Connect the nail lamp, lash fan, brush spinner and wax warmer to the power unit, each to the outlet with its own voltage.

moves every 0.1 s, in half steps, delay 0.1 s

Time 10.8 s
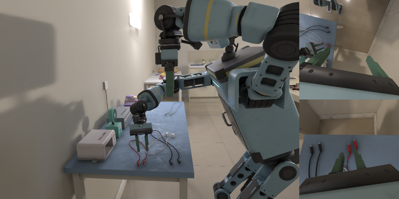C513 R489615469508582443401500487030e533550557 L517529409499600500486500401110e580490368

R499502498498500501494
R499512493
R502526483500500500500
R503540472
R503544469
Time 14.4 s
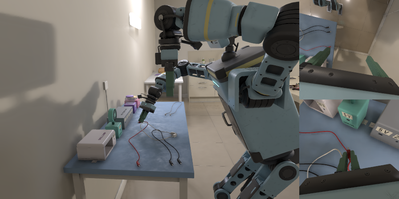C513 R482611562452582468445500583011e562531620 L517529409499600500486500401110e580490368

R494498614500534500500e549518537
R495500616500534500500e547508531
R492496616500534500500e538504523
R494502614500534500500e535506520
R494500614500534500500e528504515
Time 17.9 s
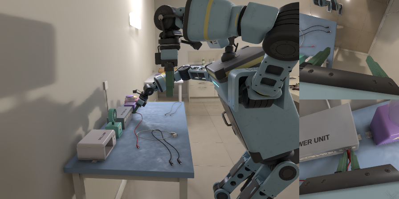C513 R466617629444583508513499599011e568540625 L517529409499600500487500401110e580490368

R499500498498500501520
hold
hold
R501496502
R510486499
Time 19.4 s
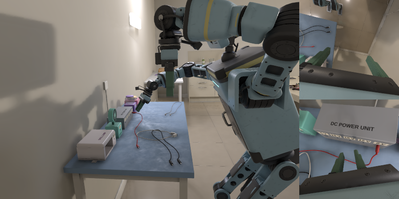C513 R475606602446582482467499594031e576535630 L517529409499600500486500401110e580490368

R502508418498462501500e474504485
R502508418498462501500e473506483
R500506419500464500500
R503508419500464500500
R503506419500462500500
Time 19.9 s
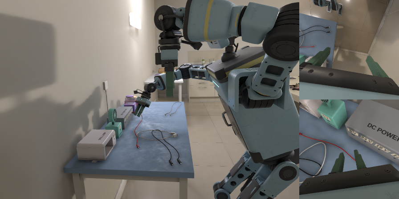C513 R475608580456582464436499577031e569538626 L517529409499600500486500401110e580490368

R503508419500462500500
R503508419500462500500
R503508422500462500500
R503508419500462500500
R504508421500464500500
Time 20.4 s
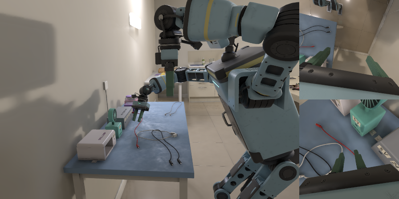C513 R476611558471582451413499549031e559543618 L517529409499600500486500401110e580490368

R504508421500464500500e459512454
R503506422500462500500e458510449
R504508421500462500500e460514445
R506508422499464498500
R504504424500464500500
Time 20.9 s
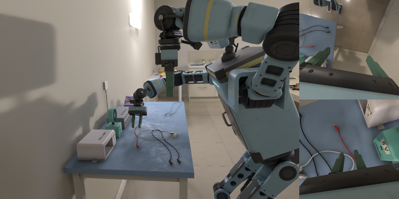C513 R477613536491582444401500516031e548547605 L517529409499600500486500401110e580490368

R504510424500462500500
R503506425500462500500
R504508429500466500500
R503506435500470500500
R503504451500476500500
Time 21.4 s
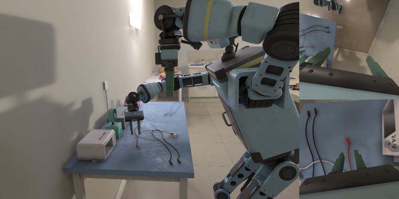C513 R478615516511582444402500481031e538552585 L517529409499600500486500401110e580490368

R503502466500482500500
R502502483
hold
hold
R502514493500500500494
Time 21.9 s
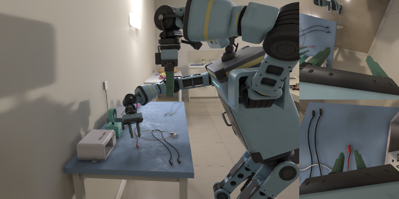C513 R478615509517582445404500471031e535553575 L517529409499600500486500401110e580490368

R504528483
R508542475
R508546472
R508538478
R504520486
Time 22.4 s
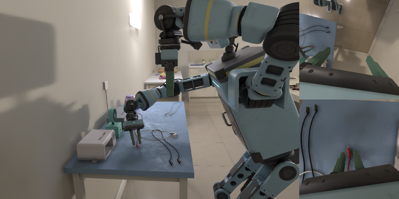C513 R480624504517582445404501471025e535558571 L517529409499600500486500401110e580490368

R501508494
hold
R500500500
R500500500500500500476
hold
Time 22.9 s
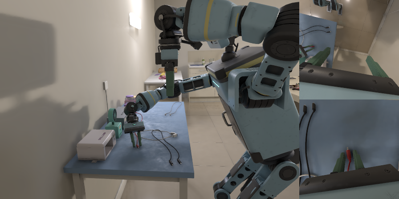C513 R480626503517582445404500471025e535560569 L517529409499600500486500401110e580490368

hold
hold
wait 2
R501482502
R501462504
R498442520
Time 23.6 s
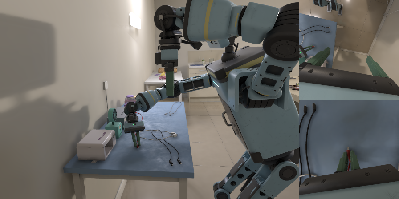C513 R480625503517582445404501471010e535559570 L517529409499600500486500401110e580490368

R499434537500500500500e503456544
R497440559e506458555
R498458572
R497474562
R496482545
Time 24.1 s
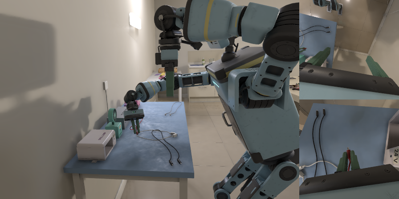C513 R480610515517582445404500471010e537550582 L517529409499600500486500401110e580491368

R498492523
R499498506
hold
hold
hold
B500495500
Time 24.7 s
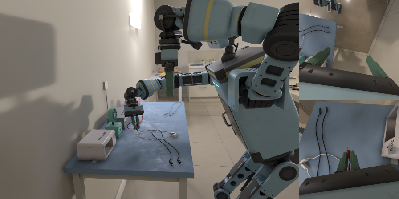C513 R479608521517582445404500471010e538548585 L517529409499600500486500401110e580490368

B499487501
B499479502
B499474502
B499475502
B499481502
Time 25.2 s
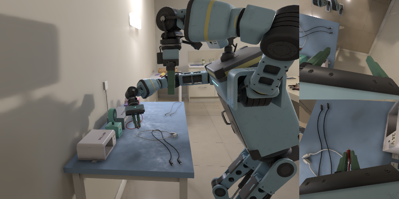C513 R481608528517582445404500471010e539548593 L519529416499600500487500401110e582490375

B499490501
hold
hold
hold
hold
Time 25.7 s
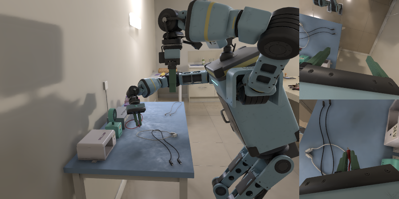C513 R482608533517582445405500470010e540548598 L520529421499600500487500401110e584490380

hold
hold
hold
R500500503
R500500513500506500500
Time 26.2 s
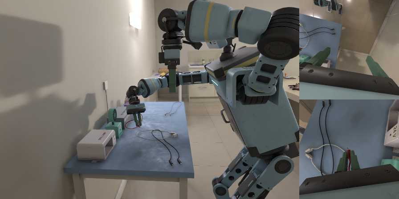C513 R482608533517582445405500470010e539548598 L520529421499600500487500401110e584490380

R500500528500514500500
R500500547500522500500
R501502564500528500500
R500502575500532500500
R498502579499536498500
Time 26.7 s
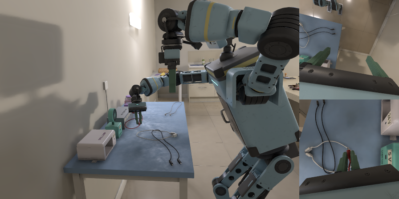C513 R482608543508582444401500485010e544548608 L520529421499600500487500401110e584490380

R500502581499536498500
R501504582500536500500
R501502582500536500500e547486557
R498502582500536500500
R498500582500538500500
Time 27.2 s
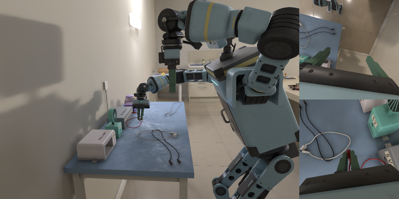C513 R482609565489582444402500519010e557546626 L520529421499600500487500401110e584490380

R501502582500536500500
R501502585500536500500
R501502585500536500500
R499502584500536500500
R499502584500536500500e537488526
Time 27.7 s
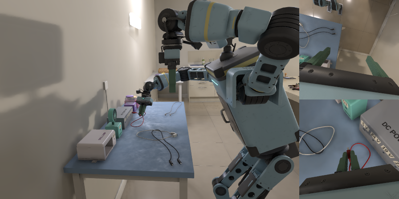C513 R482609588470582451415500552010e569544638 L520529421499600500487500401110e584490380

R501502585500536500500
R501502585500538500500
R501502585500538500500
R502502587500536500500
R502502587502536499500
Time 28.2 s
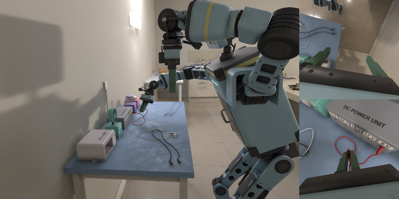C513 R482609611455582464438500578010e580542644 L520529421499600500487500401110e584490380

R502502587502536499500
R502502587500538500500
R502502587500538500500e519492507
R505502587501536502500e514492507
R504502586501536502500e512494505
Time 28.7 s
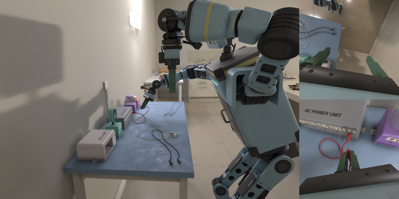C513 R483610635446582482469500595010e586541647 L520529421499600500487500401110e584490380

R502506587500536500500
R495506585500536500500
R486518574500534500500
R474524556500532500500
R470526536502522499500
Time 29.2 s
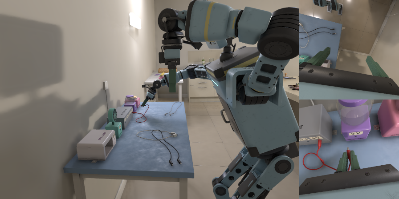C513 R483612658443582501502500600010e586542647 L520529421499600500487500401110e584491380

R473522515502512499500
R485512504
R496504501
hold
hold
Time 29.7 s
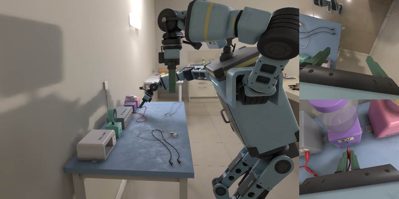C513 R478617663444582508513500599010e579544644 L520529421499600500487500401110e584491380

R493500501
R487502503
R481502503
R478500502
R478500502
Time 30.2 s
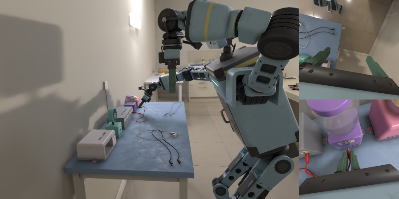C513 R475617663444582508513500599010e576545642 L520529421499600500487500401110e584491380

R484500503
R486498502
R482498500
R478500502
R476500502
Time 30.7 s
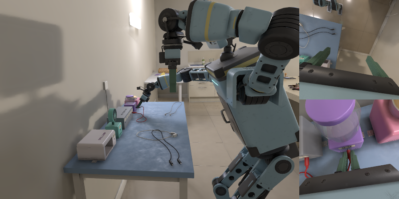C513 R472617664445583508513500599010e572546639 L520529421499600500487500401110e584491380

hold
hold
hold
R493498501
R502500499
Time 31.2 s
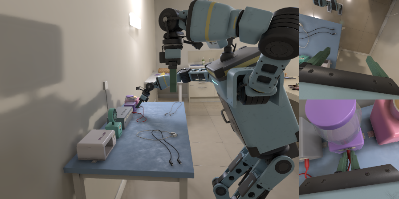C513 R471617664445583508513499599010e571547638 L521529421499600500487500401110e584491380

hold
R500498497
hold
hold
R500498497498500501518 L500500500500500500460
R499498498 L500500500500500500460
